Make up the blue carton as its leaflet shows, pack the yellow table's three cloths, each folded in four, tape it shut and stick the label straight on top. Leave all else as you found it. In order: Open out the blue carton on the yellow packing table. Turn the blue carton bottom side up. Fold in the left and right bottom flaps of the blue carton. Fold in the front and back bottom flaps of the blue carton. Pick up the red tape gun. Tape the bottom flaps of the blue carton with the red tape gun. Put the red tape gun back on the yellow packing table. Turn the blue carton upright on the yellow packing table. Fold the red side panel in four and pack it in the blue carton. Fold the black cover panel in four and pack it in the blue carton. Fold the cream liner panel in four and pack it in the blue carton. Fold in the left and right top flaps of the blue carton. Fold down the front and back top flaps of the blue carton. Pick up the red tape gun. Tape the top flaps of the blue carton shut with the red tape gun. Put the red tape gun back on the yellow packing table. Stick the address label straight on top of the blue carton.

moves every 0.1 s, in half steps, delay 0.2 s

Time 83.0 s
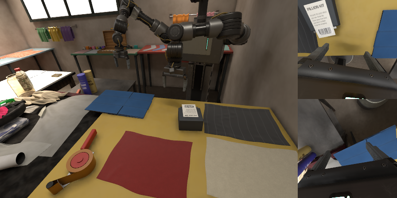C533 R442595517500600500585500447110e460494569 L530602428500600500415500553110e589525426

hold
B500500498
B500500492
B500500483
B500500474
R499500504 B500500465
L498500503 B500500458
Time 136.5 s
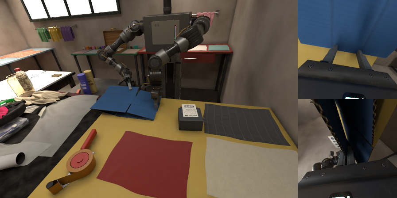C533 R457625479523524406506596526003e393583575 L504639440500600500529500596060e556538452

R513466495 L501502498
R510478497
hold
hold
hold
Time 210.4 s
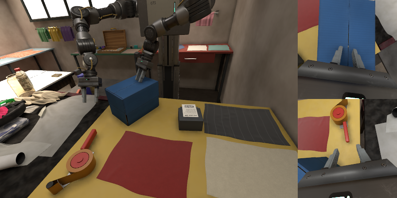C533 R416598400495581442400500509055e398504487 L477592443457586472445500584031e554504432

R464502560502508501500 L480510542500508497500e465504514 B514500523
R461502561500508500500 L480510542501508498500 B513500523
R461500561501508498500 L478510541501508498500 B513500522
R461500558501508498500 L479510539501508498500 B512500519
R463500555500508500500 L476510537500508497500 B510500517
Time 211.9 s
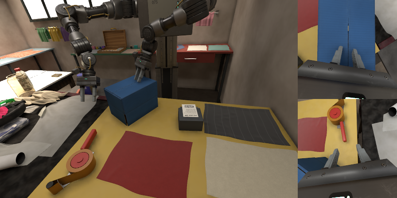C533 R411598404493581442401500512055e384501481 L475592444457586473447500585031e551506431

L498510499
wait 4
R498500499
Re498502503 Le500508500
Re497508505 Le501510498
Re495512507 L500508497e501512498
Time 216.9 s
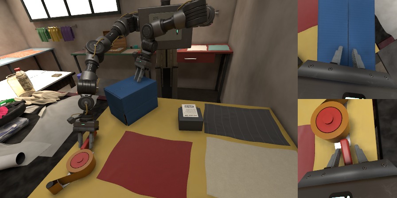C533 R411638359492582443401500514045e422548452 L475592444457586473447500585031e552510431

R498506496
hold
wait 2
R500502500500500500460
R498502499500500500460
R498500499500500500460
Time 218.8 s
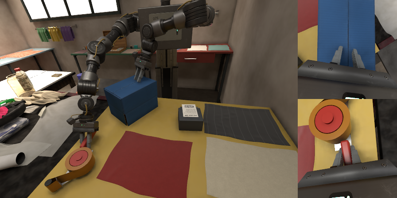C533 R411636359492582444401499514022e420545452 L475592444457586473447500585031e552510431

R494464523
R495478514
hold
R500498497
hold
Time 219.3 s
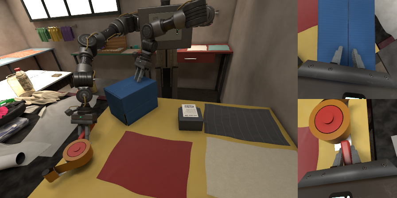C533 R410628364492582444401500514022e411538456 L475592444457586473447500585031e552510431

hold
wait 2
R500496500496500499500e498492499 L500512497
R500490500
R501482498
R498478499e498480499 Le498506499
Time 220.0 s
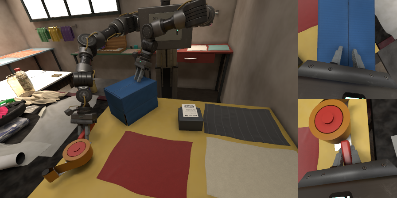C533 R410628364492582443401500514022e411536456 L475592444457586473447500585031e552510431

R498472496e502472497
R498468499e500468500
R502466501 L500514500501500498500
R500458500e493462503 Le497504500
R498456499e498456499 Le500500500
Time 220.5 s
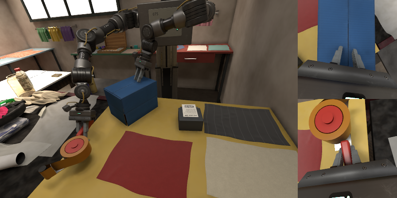C533 R410621364492582443401500514022e411529456 L475592444457586473448500585031e551509431

R498454499e501454498 Le499498502
R501456498e500458500 Le499498502
R498454499e499458502 Le500498503
R498454499e499456502 L501512498e500496503
R498456499e497456500 Le500498503
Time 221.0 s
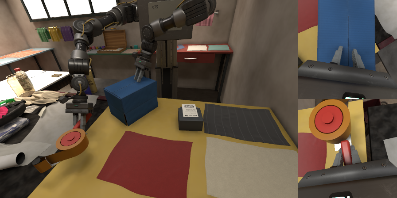C533 R410610364492582443401500514022e411517455 L474592444457586473448500585031e551506431

R501460498e499462502 Le500498503
R501462498e496464502 Le500500503
R498466499e497468500 Le499498504
R498472499e496476502
R498478499
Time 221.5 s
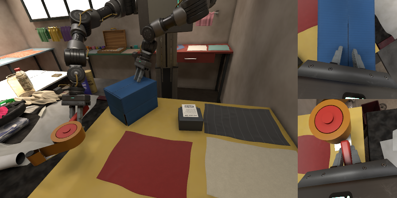C533 R410600364492582443401500514022e411507455 L474592444457586473448500585031e551504432

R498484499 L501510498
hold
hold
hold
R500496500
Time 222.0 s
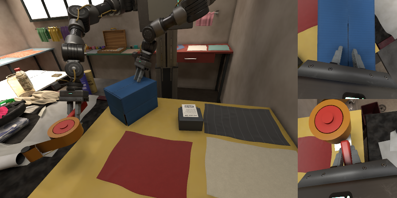C533 R410596364492582443401500514022e411505456 L474592444457586473448500585031e551503432

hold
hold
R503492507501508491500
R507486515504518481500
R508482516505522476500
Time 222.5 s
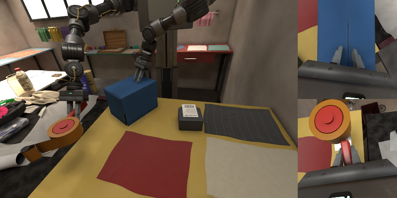C533 R410595364493583444401502516022e410504456 L474592444457586474448500585031e551503432

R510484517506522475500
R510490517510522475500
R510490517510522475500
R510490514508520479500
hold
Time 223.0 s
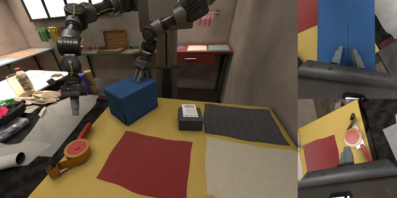C533 R413591369500587450409521536000e407502458 L474592444457586473448500585031e551503432

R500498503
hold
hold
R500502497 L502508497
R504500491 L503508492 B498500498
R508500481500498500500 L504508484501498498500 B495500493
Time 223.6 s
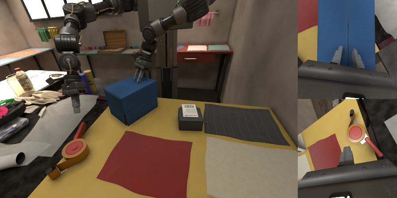C533 R413590370502587452412524541000e406501459 L474592444457586473448500585031e551503432

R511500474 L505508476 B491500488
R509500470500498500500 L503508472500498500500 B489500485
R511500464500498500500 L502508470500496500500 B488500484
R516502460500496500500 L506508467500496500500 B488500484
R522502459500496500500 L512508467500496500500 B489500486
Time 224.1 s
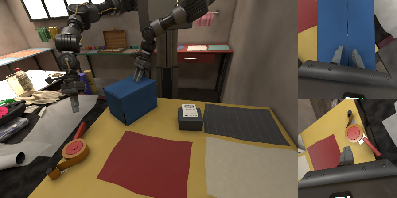C533 R410590372501588452413524543000e411503462 L472592446457587474449500586031e550503434

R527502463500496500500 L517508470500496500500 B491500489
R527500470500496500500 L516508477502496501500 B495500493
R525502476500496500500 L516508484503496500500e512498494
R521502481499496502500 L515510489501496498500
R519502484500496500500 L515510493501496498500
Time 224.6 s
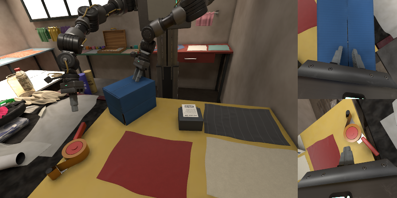C533 R410590372501588452413525543000e421506463 L472592445456586474449500586031e551502435

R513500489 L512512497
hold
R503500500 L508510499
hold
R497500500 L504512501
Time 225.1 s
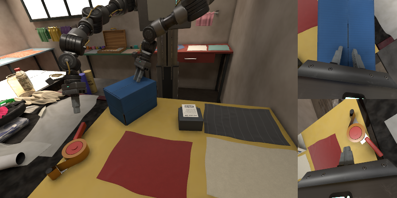C533 R413591370502588452412525541000e426507461 L474592444456586473448500585031e552502435

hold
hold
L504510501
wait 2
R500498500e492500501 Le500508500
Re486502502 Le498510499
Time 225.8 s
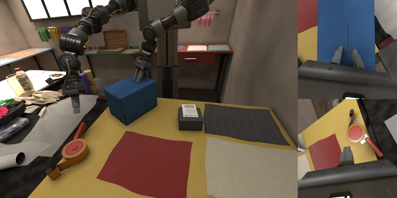C533 R413591370502588452412525541000e425507461 L474592444457586473448500585031e552502435

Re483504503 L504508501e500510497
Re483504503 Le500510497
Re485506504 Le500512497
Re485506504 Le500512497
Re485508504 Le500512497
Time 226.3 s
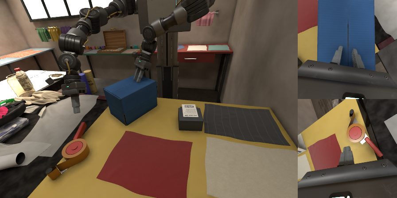C533 R413590370502588452412525541000e421508462 L474592444457586473448500585031e552504434

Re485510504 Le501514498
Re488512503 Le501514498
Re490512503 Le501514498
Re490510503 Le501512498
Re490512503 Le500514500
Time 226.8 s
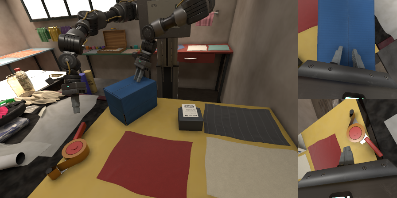C533 R413590370502588452412525541000e418511463 L474592444457586473448500585031e552506433

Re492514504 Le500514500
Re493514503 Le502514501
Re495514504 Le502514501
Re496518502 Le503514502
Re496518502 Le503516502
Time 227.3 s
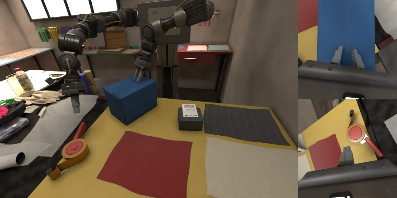C533 R413590370502588452412525541000e416514464 L474592444457586473447500585031e553508433

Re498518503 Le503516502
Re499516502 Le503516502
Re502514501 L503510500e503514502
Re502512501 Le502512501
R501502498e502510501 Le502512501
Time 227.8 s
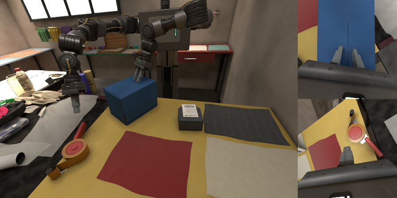C533 R413590370502588452412525541000e415519465 L474592444457586473448500585031e554511434

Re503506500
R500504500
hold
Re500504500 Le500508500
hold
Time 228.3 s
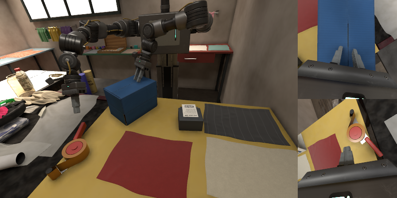C533 R413590370502588452412525541000e415520465 L474592444457586473448500585031e554512434

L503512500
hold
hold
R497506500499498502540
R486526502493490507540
